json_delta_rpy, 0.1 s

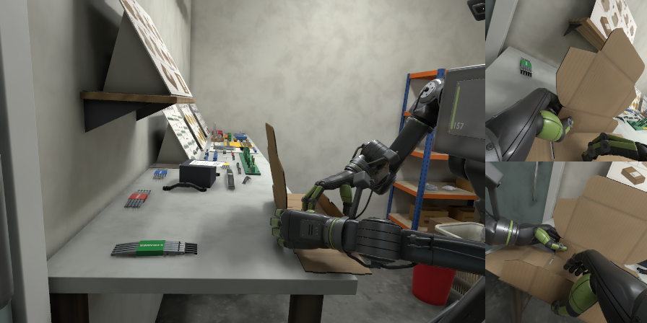R 468 52 878, 22 34 -92, 97 -2 22, 65, tips 15 4 124, 21 84 125, 4 85 125, -13 85 121, -27 87 109. L 567 82 892, 3 -95 -30, -100 -2 -7, 0, tips 20 -45 120, 23 -60 125, 5 -57 125, -12 -55 120, -26 -58 109. Base. Camera 722 729 1144, -7 -98 -19, -100 6 5

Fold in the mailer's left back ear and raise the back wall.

{"right": {"grip": 0.49}, "left": {"index": {"index_x": 0.3, "index_y": -2.3, "index_z": 2.1}, "little": {"little_x": 1.7, "little_y": 0.5, "little_z": 0.0}}}
